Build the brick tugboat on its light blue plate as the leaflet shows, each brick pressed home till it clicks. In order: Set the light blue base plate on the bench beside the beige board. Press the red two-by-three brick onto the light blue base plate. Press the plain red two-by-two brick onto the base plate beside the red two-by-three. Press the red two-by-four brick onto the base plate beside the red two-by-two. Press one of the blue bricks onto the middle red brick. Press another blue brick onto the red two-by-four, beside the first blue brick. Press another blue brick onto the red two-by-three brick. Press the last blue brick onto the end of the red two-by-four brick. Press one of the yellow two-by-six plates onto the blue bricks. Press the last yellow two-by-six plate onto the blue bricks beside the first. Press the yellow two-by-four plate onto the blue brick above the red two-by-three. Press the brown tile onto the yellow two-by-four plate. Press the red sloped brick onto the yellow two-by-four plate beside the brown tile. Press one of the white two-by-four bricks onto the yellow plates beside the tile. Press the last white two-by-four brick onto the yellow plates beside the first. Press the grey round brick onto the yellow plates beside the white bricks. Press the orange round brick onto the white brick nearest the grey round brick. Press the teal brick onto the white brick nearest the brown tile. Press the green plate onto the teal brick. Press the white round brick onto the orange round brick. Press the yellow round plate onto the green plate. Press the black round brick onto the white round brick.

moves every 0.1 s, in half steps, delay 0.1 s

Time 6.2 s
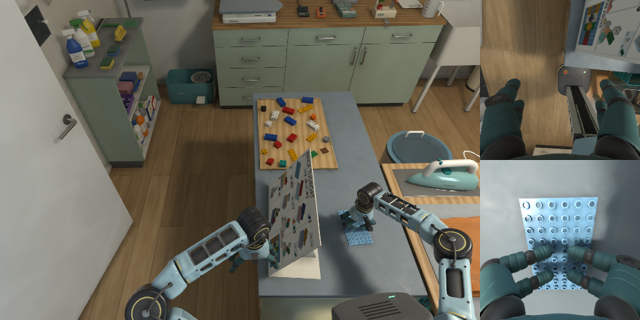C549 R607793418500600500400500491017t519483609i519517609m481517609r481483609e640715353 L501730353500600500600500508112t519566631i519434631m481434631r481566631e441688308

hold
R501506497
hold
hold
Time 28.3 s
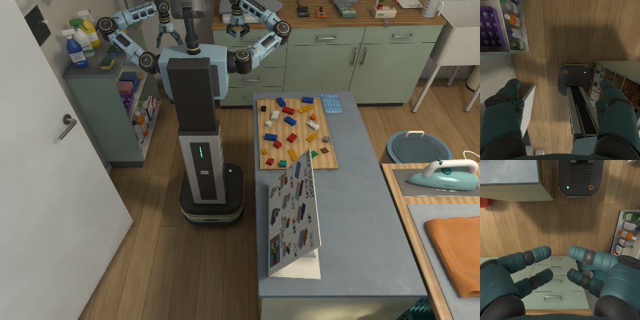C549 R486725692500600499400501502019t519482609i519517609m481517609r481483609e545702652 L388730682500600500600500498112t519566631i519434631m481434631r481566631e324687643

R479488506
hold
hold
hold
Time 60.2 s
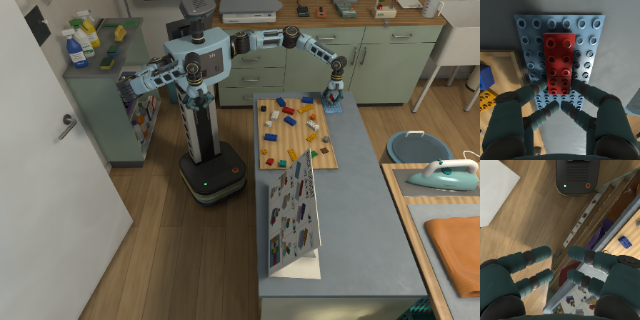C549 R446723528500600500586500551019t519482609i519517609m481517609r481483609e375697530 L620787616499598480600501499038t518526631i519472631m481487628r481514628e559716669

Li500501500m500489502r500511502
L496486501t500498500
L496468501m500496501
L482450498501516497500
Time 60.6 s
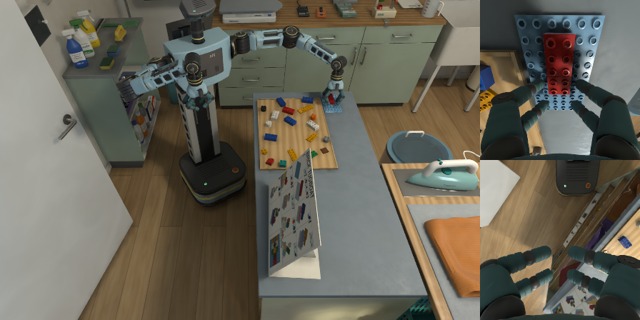C549 R446723528500600500586500551019t519482609i519517609m481517609r481483609e375697530 L620786616499598480600501499042t518529631i519471631m481473631r481527630e558716670

L453438490504542499500
L420442482507572497500r500501501
L391460474509600496500
L372478468511618496500
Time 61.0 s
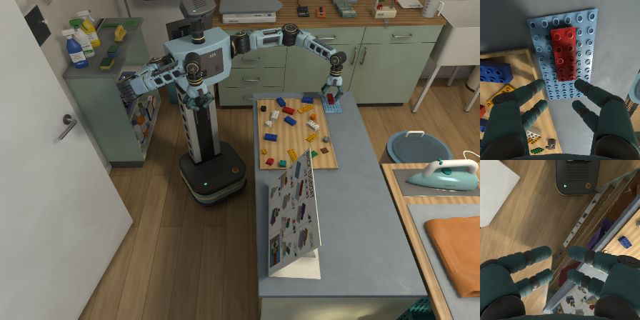C549 R446723528500600500586500551019t519482609i519517609m481517609r481483609e375697530 L613778614496598482597499475041t518528631i519471631m481472631r481528631e557715675

L362490465510628494500
L358496465510634492500
L356498466507634491500
L354500466507634491500
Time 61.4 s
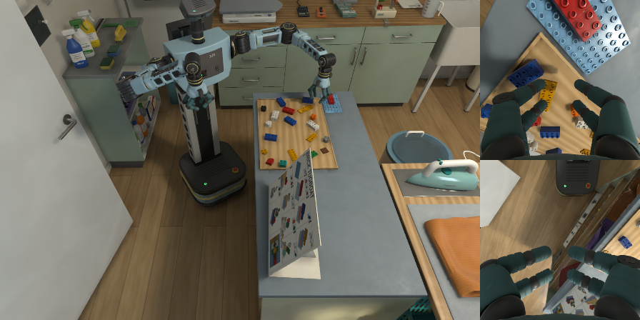C549 R446723528500600500586500551019t519482609i519517609m481517609r481483609e375697530 L594776610492599492565499424041t518528631i519471631m481472631r481528631e556715678

L354500466505634490500
L359502469503628490500
L371506471499618492500
L394514477498596494500
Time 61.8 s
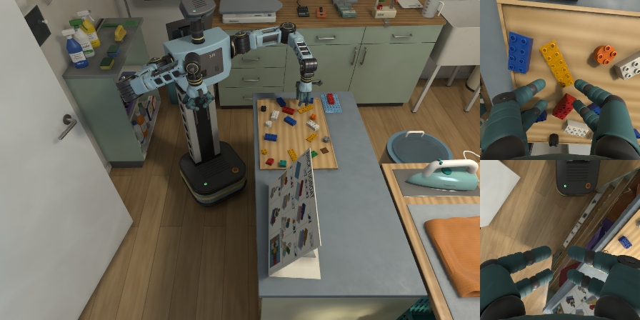C549 R446723528500600500586500551019t519482609i519517609m481517609r481483609e375697530 L569776604497600500489500401041t518528631i519471631m481472631r481528631e556715679

L423522485499570496500
Re503500501 L451522491499542498500e505494490
L473516497500522500500
hold
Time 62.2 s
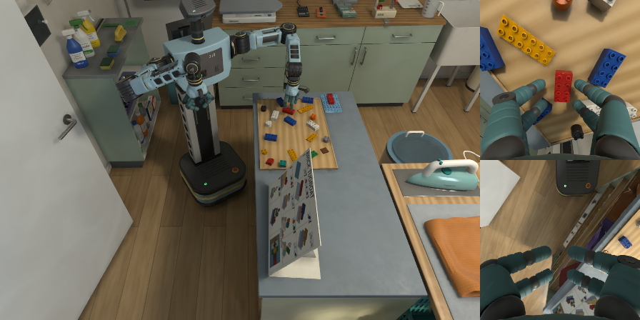C549 R446723528500600500586500551019t519482609i519517609m481517609r481483609e375697530 L558779601500600500454500411041t518528631i519471631m481472631r481528631e556715677

hold
hold
hold
hold
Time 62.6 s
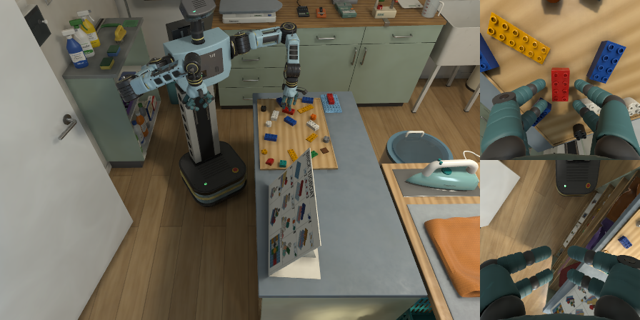C549 R446723528500600500586500551019t519482609i519517609m481517609r481483609e375697530 L557780601500600500451500413041t518528631i519471631m481472631r481528631e556715677

L498514501
L497528499
L497538499499500498500
L498538501
L498526501
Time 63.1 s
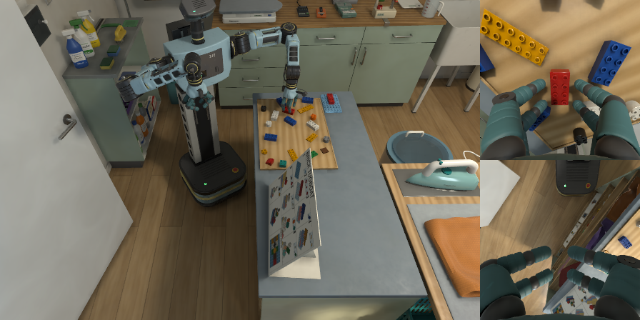C549 R446723528500600500586500551019t519482609i519517609m481517609r481483609e375697530 L557785601500600500451500413041t518528631i519471631m481472631r481528631e557715676

hold
hold
hold
hold
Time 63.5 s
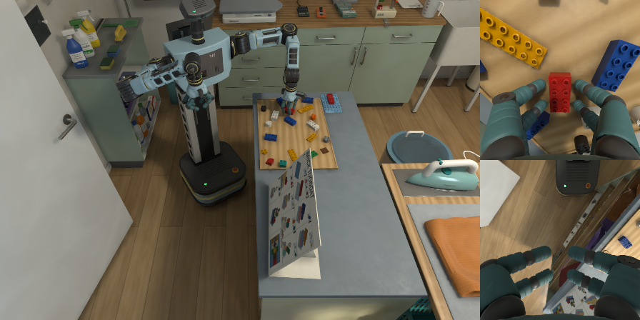C549 R446723528500600500586500551019t519482609i519517609m481517609r481483609e375697530 L557787601500600500451500413041t518528631i519471631m481472631r481528631e557716676

hold
hold
L496498500
hold
hold
L498498501
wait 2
Lt500489500i500511500m500511500r500488500
hold
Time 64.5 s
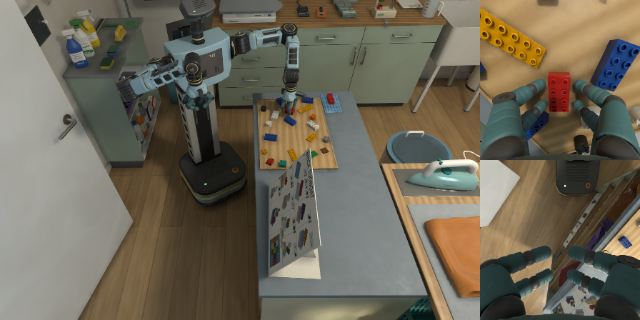C549 R446723528500600500586500551019t519482609i519517609m481517609r481483609e375697530 L556787601500600500451500413041t518528631i519471631m481472631r481528631e557716676

Lt500492500i500508500m500508499r500495499
Lt500495498i500510497m500511496r500489496
Lt500486494i500524490m500525489r500475489
Lt500477489i500536481m500536481r500463480
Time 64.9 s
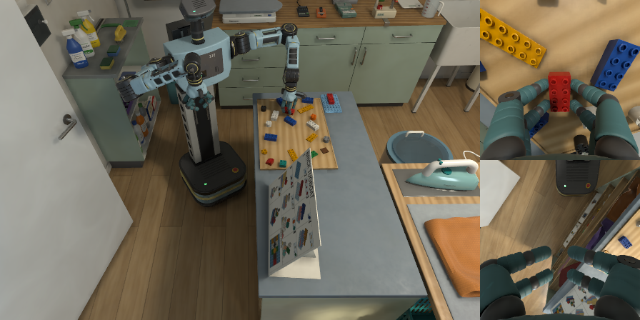C549 R446723528500600500586500551019t519482609i519517609m481517609r481483609e375697530 L556787601500600500451500413027t518521631i519478631m481479631r481522631e557716676

L498488501t500477489m500536480
L498470501t500478490
L511448502498488501500i500535481
L537432507500464500500
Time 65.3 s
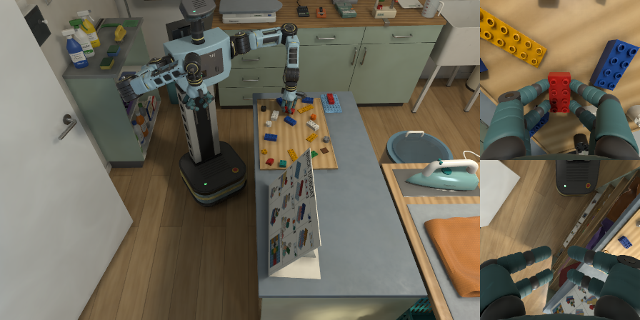C549 R446723528500600500586500551019t519482609i519517609m481517609r481483609e375697530 L556785601500600499451500413025t518520630i519479631m481479631r481520631e556715677

L571436511500432500500
L602454514501402502500
L622476517501382502500
L636490518500372500500
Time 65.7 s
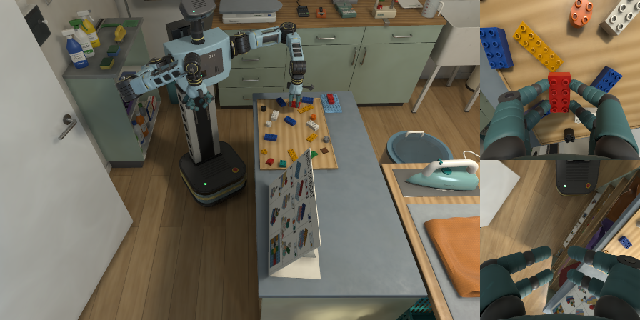C549 R446723528500600500586500551019t519482609i519517609m481517609r481483609e375697530 L568776602500600499487499401025t518520630i519479631m481479631r481520631e556715678

L640498519502368499500
L641498520502366499500e510486460
L640500519502364499500e512480448
L643500520501364497500
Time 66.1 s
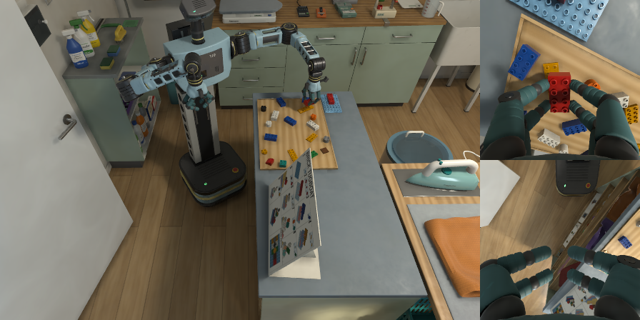C549 R446723528500600500586500551019t519482609i519517609m481517609r481483609e375697531 L588775604498600500549501413025t518520630i519479631m481479631r481520631e557714674

L636500518502370495500
L625504518502380495500
L600510515500402496500
L571520511500430496500
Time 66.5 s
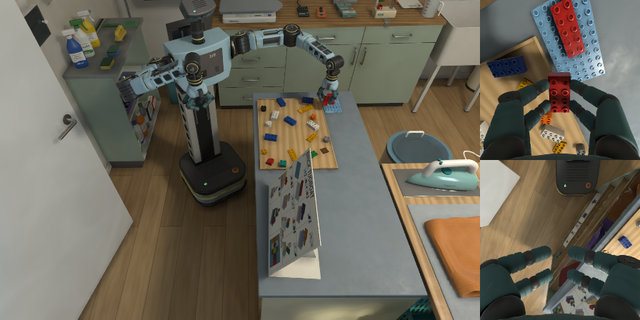C549 R446723528500600500586500551019t519482609i519517609m481517609r481483609e375697531 L613776607498600500597502475025t518520630i519479631m481479631r481520631e560712660

L542522508500458496500
L520516503
L507506502501492497500
hold
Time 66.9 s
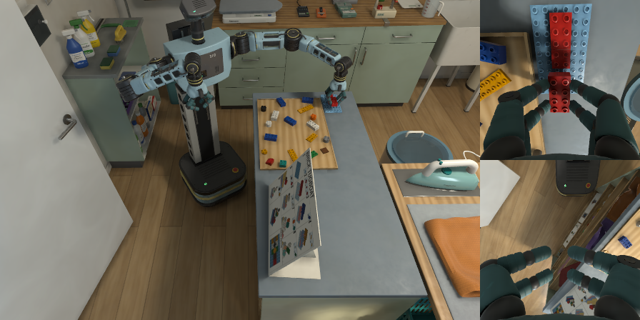C549 R446723528500600500586500551019t519482609i519517609m481517609r481483609e375697531 L620779608499600499600501498025t518520630i519479631m481479631r481520631e560713655

hold
hold
hold
L497514499502502499500
L497528497
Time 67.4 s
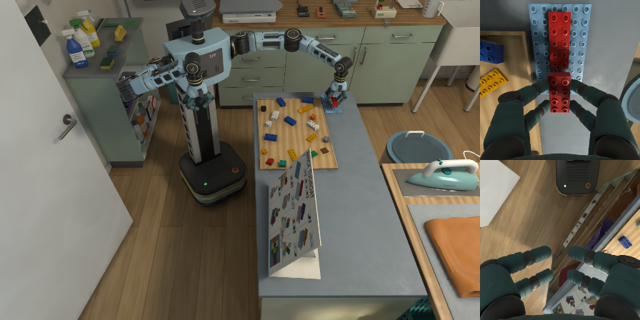C549 R446723528500600500586500551019t519482609i519517609m481517609r481483609e375697531 L620779608500600500600500499025t518520630i519479631m481479631r481520631e560713654

L497538497503502501500
L496538500
L496526501
L496514506
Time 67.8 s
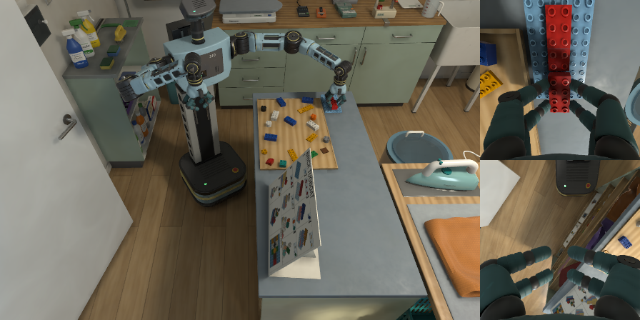C549 R446723528500600500586500551019t519482609i519517609m481517609r481483609e375697531 L620785607499600501600501498025t518520630i519479631m481479631r481520631e560716652

L496506506
L498506505
L496512501
L498518501
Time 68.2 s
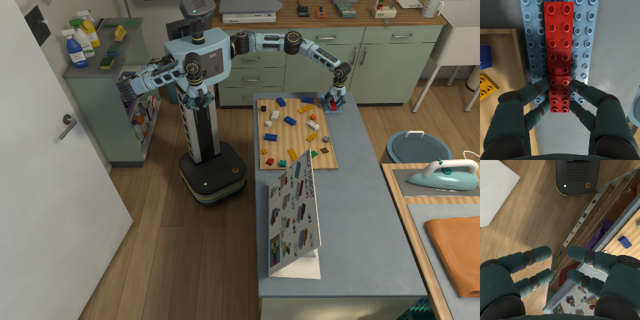C549 R446723528500600500586500551019t519482609i519517609m481517609r481483609e375697531 L620787608499600501600501498025t518520630i519479631m481479631r481520631e560716652

L498526501
L498534501
L498534501
L498526501
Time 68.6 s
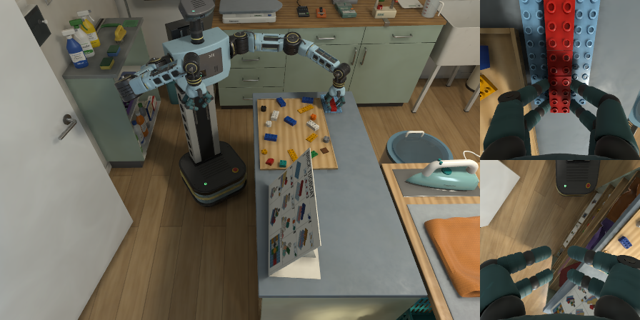C549 R445723528500600500586500551019t519482609i519517609m481517609r481483609e375697530 L620788608500600501600500498025t518520630i519479630m481480630r481521631e560717651

L498520501
L500512500
L500506500
L498502501
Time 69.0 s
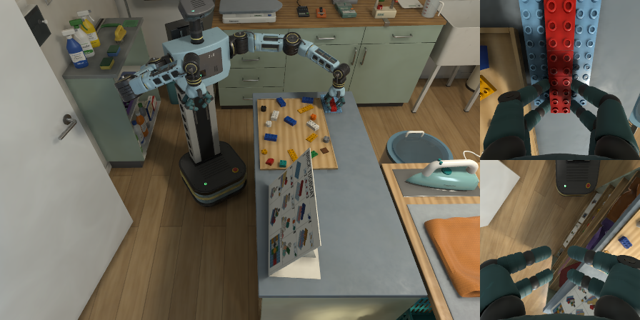C549 R445724528500600500586500551019t519482609i519517609m481517609r481483609e375697530 L620788608500600501600500498025t518521630i519480630m481480630r481521630e560717651

L498500501
hold
hold
hold
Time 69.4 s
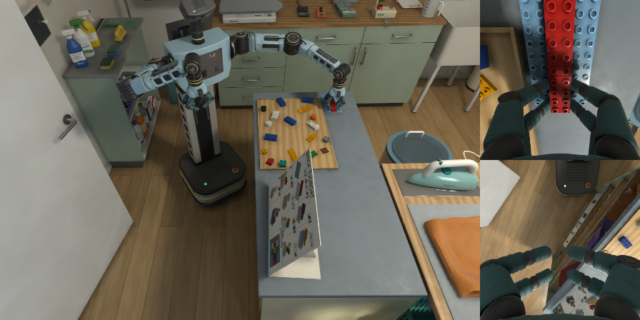C549 R446723528500600500586500551019t519482609i519517609m481517609r481483609e375697530 L620788608499600501600501498025t518521630i519480630m481480630r481521631e560717652

L498498501
L498498501500500500500
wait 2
Lt500480492i500531485m500532484r500467484
Lt500491497i500515495m500515495r500484495
Lt500501500i500499500m500499500r500501500
Lt500503500i500498500m500498500r500503500
Lt500504500i500496500m500496500r500504500
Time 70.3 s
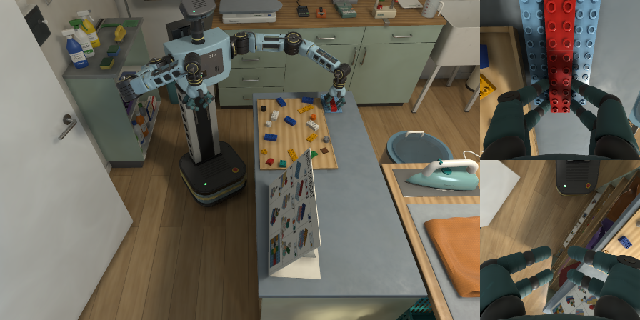C549 R446723528500600500586500551019t519482609i519517609m481517609r481483609e375697531 L620788608499600501600501498029t518523630i519477630m481478631r481523631e560716652

hold
hold
L496498501t500501501i500498500m500497500r500502500
Lt500502501i500498500m500497500r500502500
L496484501t500502501r500502500
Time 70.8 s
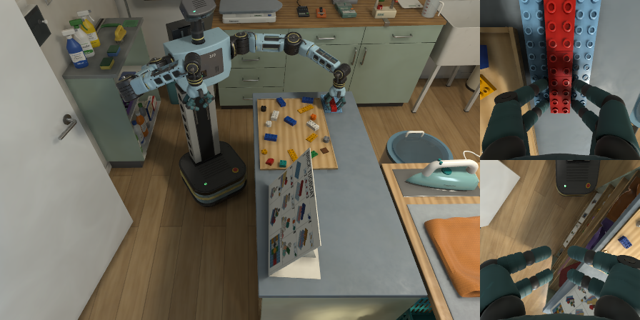C549 R446723528500600500586500551019t519482609i519517609m481517609r481483609e375697531 L620788608499600501600501498036t518526630i519474630m481474631r481526631e560717652

L496468501i500498500
L496454501499500498500t500501500
L496450501
L496462501t500501500
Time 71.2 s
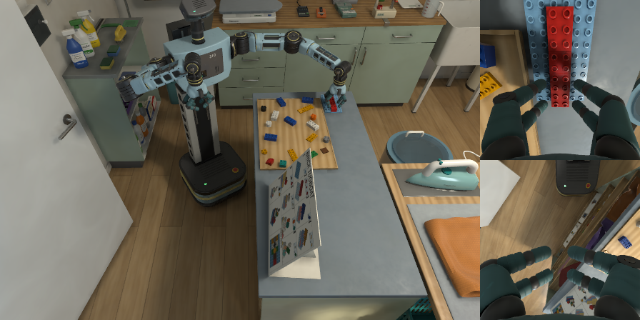C549 R446723528500600500586500551019t519482609i519517609m481517609r481483609e375697531 L620782608500600501600500498039t518527631i519472630m481473631r481527631e560714654

L496476501
hold
Lm500499500
hold
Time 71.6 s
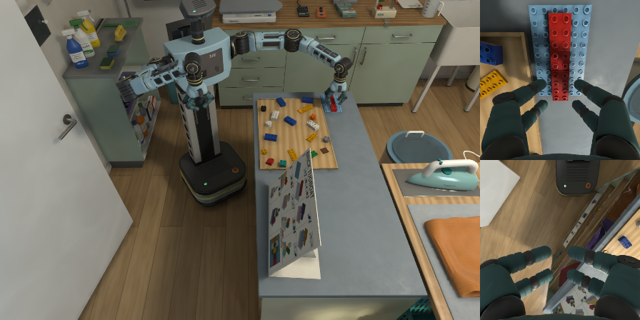C549 R446723528500600500586500551019t519482609i519517609m481517609r481483609e375697531 L620780608500600501600500498040t518528631i519472630m481472631r481528631e560714654

L496498501
hold
hold
L496498501
L494498502
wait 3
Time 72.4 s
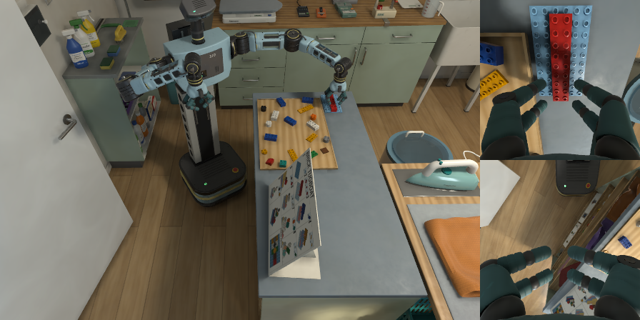C549 R446723528500600500586500551019t519482609i519517609m481517609r481483609e375697531 L620780608500600501600500498040t518528631i519472630m481472631r481528631e560713655

L484488504497502499500t500503500i500497500m500497500r500503500
L469480510494506500500t500515500i500485500m500485500r500515500
L442478522483510500500t500516500i500484500m500484500r500516500
L412480532475516501500
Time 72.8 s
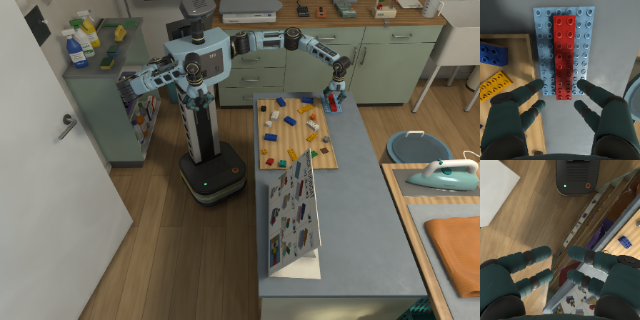C549 R446723528500600500586500551019t519482609i519517609m481517609r481483609e375697531 L616778609500600497600500496060t518539631i519463631m481462631r481537631e560713662

L384484543467520504500i500493500r500507500
L364488548462524506500
L365494546460524507500
L380500540464522507500
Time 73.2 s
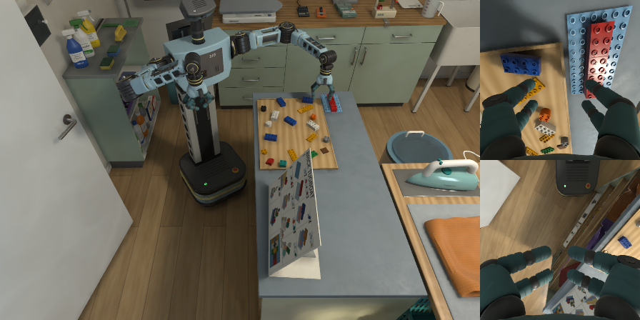C549 R446723528500600500586500551019t519482609i519517609m481517609r481483609e375697531 L597776616497598479599499484072t518544631i519456631m481456631r481544631e551718688

L411510530475516508500e441536581
L441518521483510507500
L468516510
L484510504
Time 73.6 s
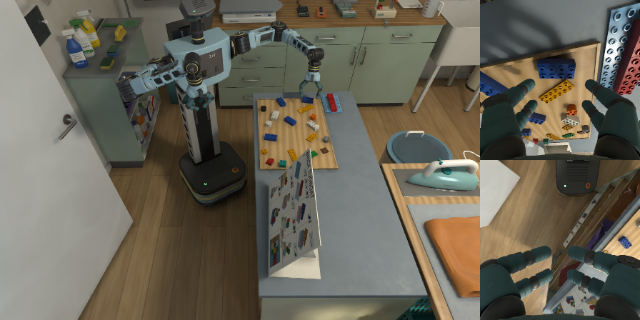C549 R446723528500600500586500551019t519482609i519517609m481517609r481483609e375697530 L586778620493594468597500477072t518544631i519456631m481456631r481544631e544723699

hold
hold
hold
L499514503500502500500
L501530502
